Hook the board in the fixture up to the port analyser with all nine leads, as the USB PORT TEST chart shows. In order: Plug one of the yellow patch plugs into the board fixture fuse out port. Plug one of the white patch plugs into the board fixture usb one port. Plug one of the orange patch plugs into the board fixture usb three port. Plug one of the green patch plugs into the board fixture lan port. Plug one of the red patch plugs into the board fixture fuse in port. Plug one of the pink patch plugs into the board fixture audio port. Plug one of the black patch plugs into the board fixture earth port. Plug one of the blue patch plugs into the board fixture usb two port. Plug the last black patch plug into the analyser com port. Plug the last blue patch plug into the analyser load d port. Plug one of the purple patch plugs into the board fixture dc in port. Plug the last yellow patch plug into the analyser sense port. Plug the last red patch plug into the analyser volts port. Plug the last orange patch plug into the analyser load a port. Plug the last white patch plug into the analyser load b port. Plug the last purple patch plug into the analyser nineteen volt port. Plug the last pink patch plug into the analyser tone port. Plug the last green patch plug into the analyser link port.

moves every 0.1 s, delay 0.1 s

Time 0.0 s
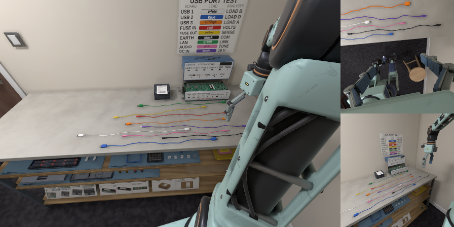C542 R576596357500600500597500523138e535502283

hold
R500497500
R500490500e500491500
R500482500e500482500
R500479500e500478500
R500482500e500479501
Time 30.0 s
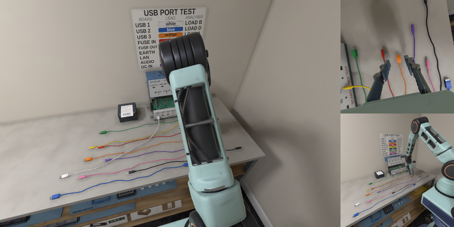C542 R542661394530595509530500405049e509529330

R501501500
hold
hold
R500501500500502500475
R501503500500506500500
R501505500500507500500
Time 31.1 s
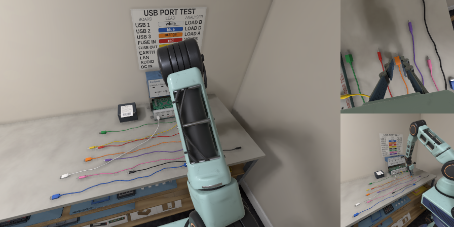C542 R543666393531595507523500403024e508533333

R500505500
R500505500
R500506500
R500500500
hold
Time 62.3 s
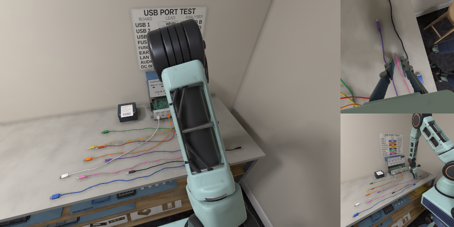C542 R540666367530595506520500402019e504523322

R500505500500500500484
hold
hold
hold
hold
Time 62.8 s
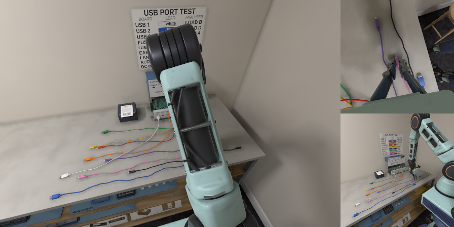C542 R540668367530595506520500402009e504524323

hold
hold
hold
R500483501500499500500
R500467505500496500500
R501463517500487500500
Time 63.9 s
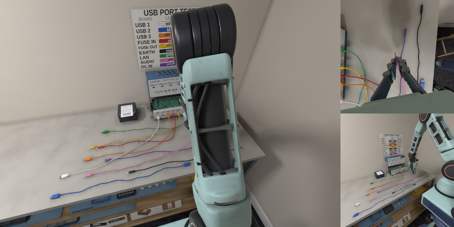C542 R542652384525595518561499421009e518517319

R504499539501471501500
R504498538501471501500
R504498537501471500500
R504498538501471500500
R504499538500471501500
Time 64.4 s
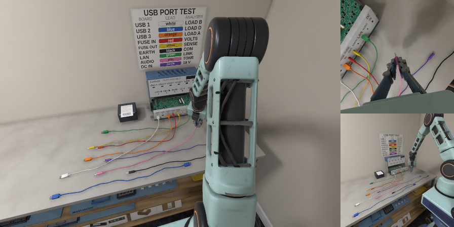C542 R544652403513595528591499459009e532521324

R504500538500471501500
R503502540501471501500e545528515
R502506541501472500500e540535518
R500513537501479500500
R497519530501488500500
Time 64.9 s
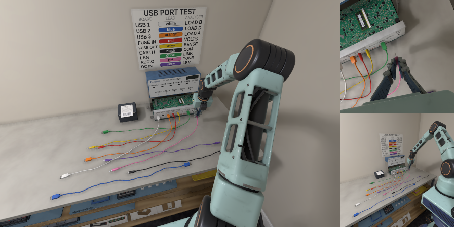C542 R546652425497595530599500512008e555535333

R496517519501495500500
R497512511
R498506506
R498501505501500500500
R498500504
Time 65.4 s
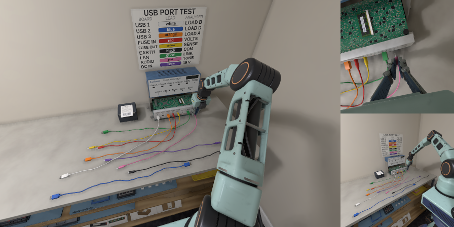C542 R545660435493595530597500523008e558547340

R499500503
hold
hold
hold
R500500501
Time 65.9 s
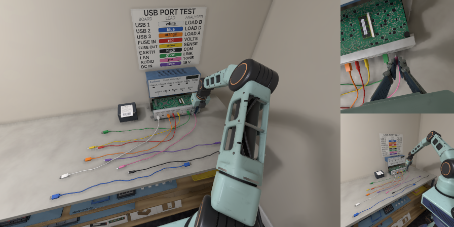C542 R545660436493595530597500523008e557547340

R500501502
R499501503
R499500505
R499500505
R499500506
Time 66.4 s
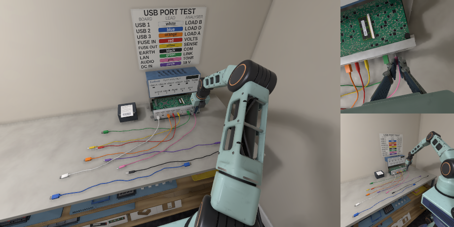C542 R545660437493595530597500523008e557549341

R498500508
R497501509
R497500509501500500500
R497500508502500500500
R497500510
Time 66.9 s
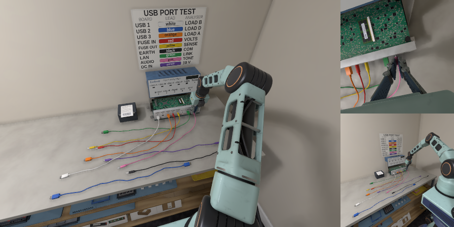C542 R544660440493595529597500523008e556551343

R497499513503500501500
R496499513
R500501501500500500500
R500501501501500500500
hold
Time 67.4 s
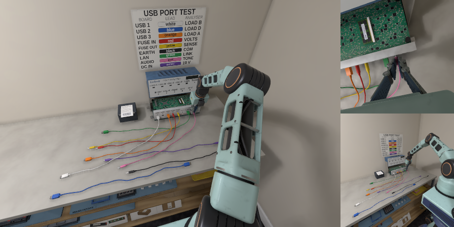C542 R544660440493596529597500523008e556551343

hold
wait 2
R499500501501500500500
R499500500502500501500
R499500501502499501500
R499499503502499501500
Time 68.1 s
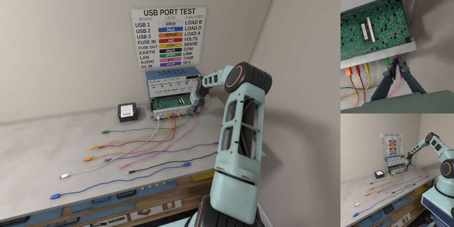C542 R544660439493595530597500523008e556550342

R498499505
R497499507502500500500
R497499510
R496499512503500501500
R496499514504500501500
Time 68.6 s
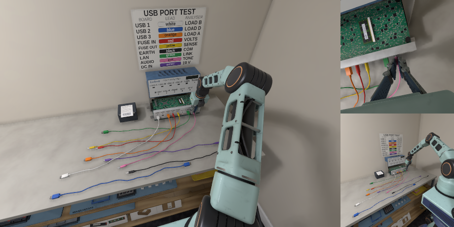C542 R544660440493595530597500523008e556551344

R495499516
hold
hold
R496498514
hold
R497498511
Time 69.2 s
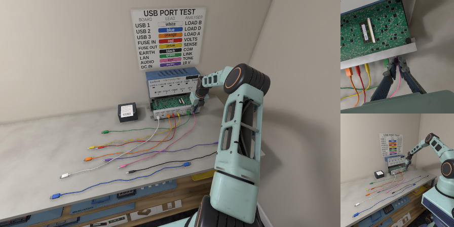C542 R544660441493595530597500523008e556552344

R498499505
R499500501504500501510
R499500501503500501506
R499500501
hold
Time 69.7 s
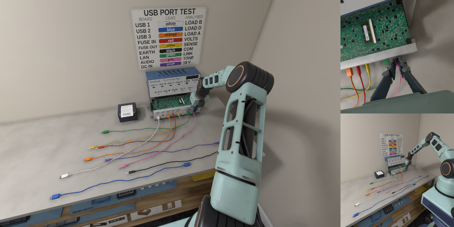C542 R544660440492594533597500524015e557550342

R501500499
R501500498
R501500498501500500500
hold
hold
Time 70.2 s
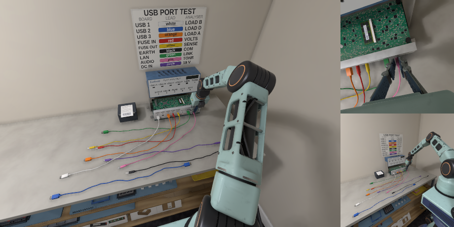C542 R544660440492594534597500523015e557549341

hold
R499500500500500500485
hold
hold
hold
hold
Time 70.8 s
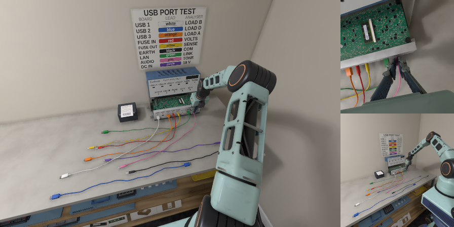C542 R544660440492594535597500523009e557549341

hold
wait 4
R500500501
R499499503499500500500
R498499505
R498500507500500500500
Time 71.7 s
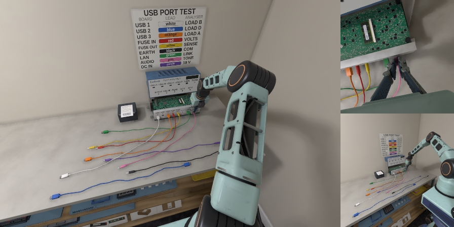C542 R544660440492594533597500523008e557549342

R497500509
R497500511500499500500
R497500511
hold
hold
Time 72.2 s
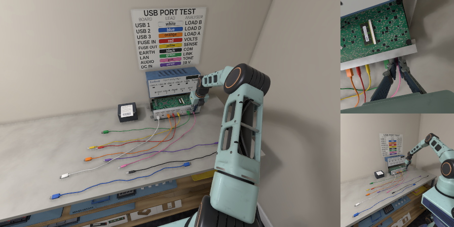C542 R544660441492595530597500524008e556552344

hold
R499500502
R500499499500500500500
R500499498
hold
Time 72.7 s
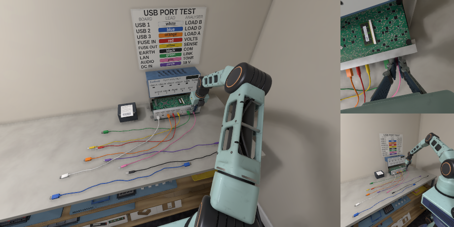C542 R544660441492595531597500524008e556551343

hold
R500499500
hold
hold
hold
R500500500
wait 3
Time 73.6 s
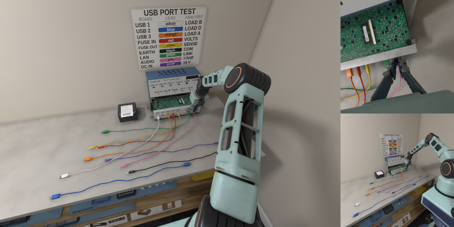C542 R544660441492595531597500524008e556551343

R500500500500500500510
R500500500500500500509
hold
hold
R501497498
R503484492500502500500
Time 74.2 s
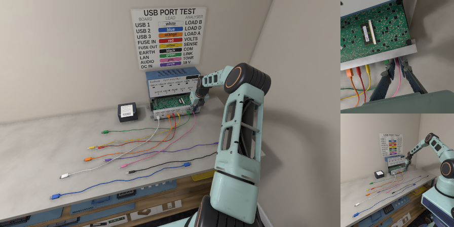C542 R544660441492595531597500524018e556551343

R508473484500506500500
R519474473500515500500
R528484465500523500532
R532493462500527500500
R531500463499527500500
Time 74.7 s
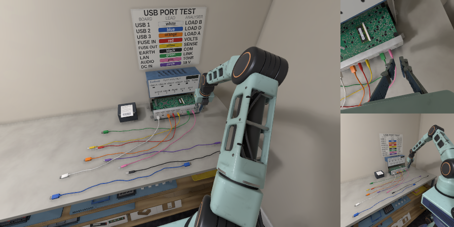C542 R553649428501594533600500498021e553532331

R531503464499528500500
R531503465499528500500
R532502464499528500500
R532502464499528500500
R532503463499528500500
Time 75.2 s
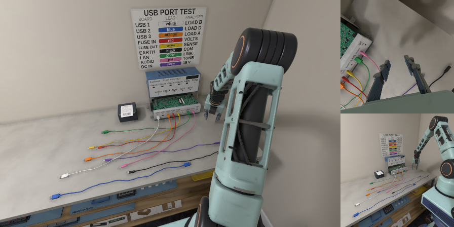C542 R570650408516595528585501447050e545524325

R532503463499527499500
R531503463499527499500
R532503463499528500500e495497497
R532505462499528500500e500499499
R532509462499526500500
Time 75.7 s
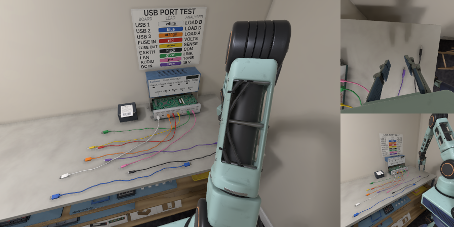C542 R586652389527595517552501414050e541521323

R527516468499519500500
R521522474499512499500
R514520484500506499500
R507514491
R503507496
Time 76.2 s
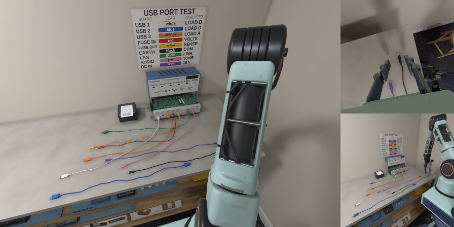C542 R598660373531595508523500403050e543524326

R502504498
hold
hold
hold
R499500500499500500470
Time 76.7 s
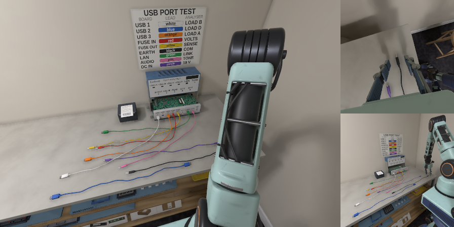C542 R599663372531595508522500403050e544525327

R498502500499499500500
R498504500500498500500
R498505500500498501500
R499506499
R500506500
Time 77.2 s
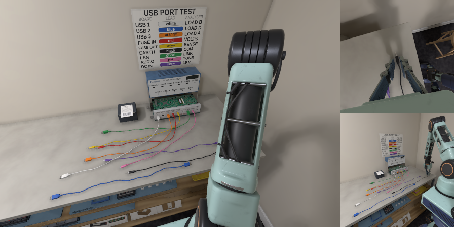C542 R599664372530595507525500403020e545526328

R500505500
R500505500
R500506500
R500506500
R500506500
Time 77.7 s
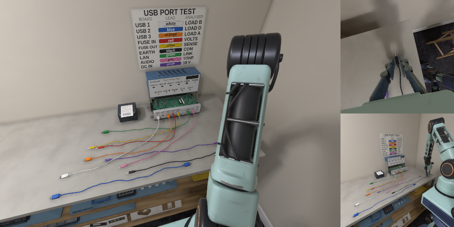C542 R599667372530595507525500403020e545528330

R500506500
R500500500
hold
hold
hold
hold
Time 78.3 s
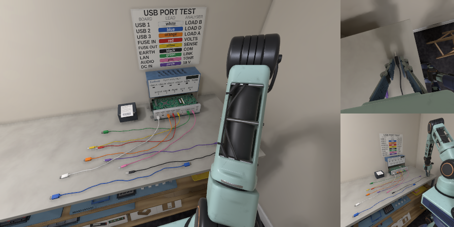C542 R599668372530595507525500403020e545528330

hold
R500500500500500500490
R500500500500500500480
R500501500
hold
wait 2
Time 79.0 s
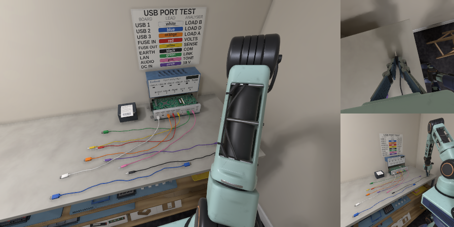C542 R599668372530595507525500403009e545528330

hold
hold
R499484501500499500500
R495468504500497500500
R482463513500489500500
R468470523499480500500
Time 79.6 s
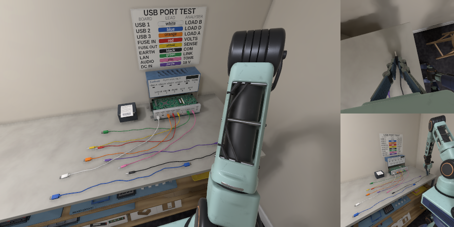C542 R598661373530595508527500404009e544524326

R460482530499474500500
R457493532500472500500
R457499532500471500500
R456499533501471501500
R456499533501471501500
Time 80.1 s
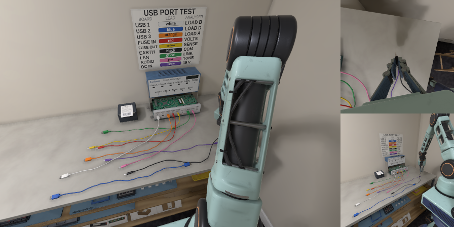C542 R575652390523595521571499430009e541519321

R456499532500471501500
R455499532500471500500
R456499531501472501500
R456499531501472501500
R457499532501472501500
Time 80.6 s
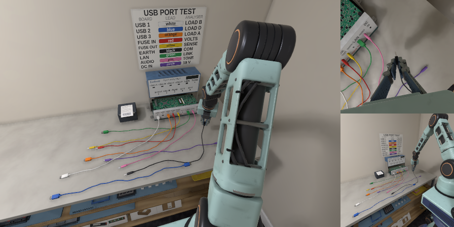C542 R553652406510595529596499472009e543523325

R456503534500472501500
R458507535500474501500e514528522
R468513531501481500500e509529523
R480518525501489500500e502526521
R490517517
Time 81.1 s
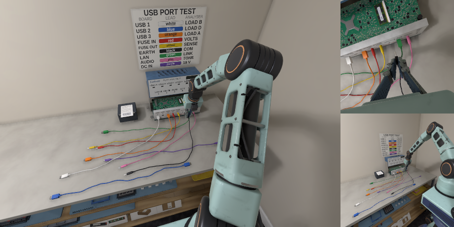C542 R531655424495595530598499519009e549535335

R496512510
R498506507
R499501506501500500500
R500500504
R500500502
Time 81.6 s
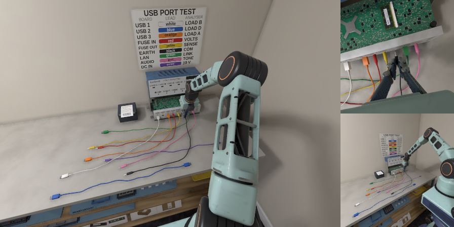C542 R528660431493595530597500523009e548542340

hold
hold
R500500500
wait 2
R500499501
R500498502
R499499504
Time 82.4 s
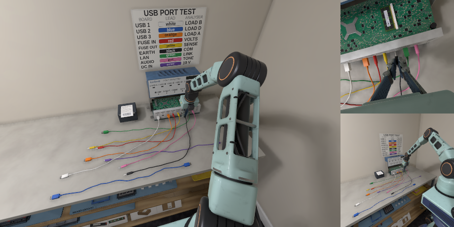C542 R528660432493595531597499523009e548543341

R498500505
R498500506
R499499506
R499500506
R499500508
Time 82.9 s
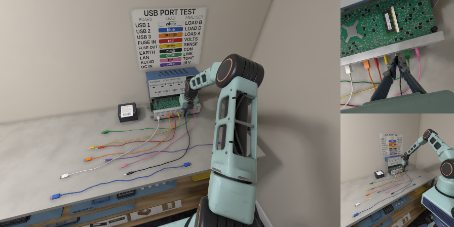C542 R528660434493595530597500523008e548544342

R498500509
R499499508502500500500
R498499509
R498499511
R498499512503500501500
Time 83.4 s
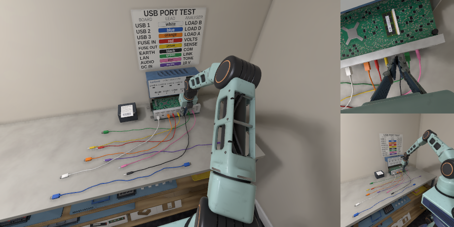C542 R527660436493595530597499523008e547546344

R498499510
hold
hold
R499499503501500500500
R500500499
R500500498
